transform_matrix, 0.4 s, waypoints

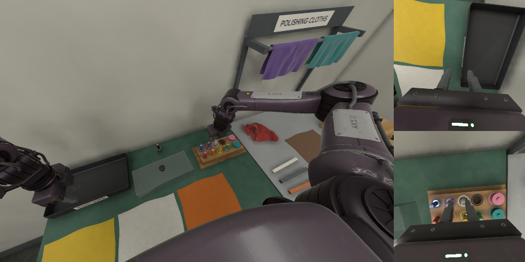R 513 -296 109, 24 0 -97, 0 -100 0, 28. L 433 317 172, 0 0 -100, 100 1 0, 39. Base. Camera 127 -31 686, 61 -25 -75, -38 -92 0
right matrix: 0.971 0.001 0.240 0.513 0.001 -1.000 0.000 -0.296 0.240 0.000 -0.971 0.109; gripper: 0.028
left matrix: -0.010 1.000 -0.002 0.433 1.000 0.010 0.000 0.317 0.000 -0.002 -1.000 0.172; gripper: 0.039
base: 0.000 0.000 0.000

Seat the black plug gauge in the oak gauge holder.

right matrix: 0.971 0.000 0.238 0.553 0.001 -1.000 -0.003 -0.178 0.238 0.003 -0.971 0.115
left matrix: -0.010 1.000 -0.002 0.434 1.000 0.010 -0.001 0.319 -0.001 -0.002 -1.000 0.171
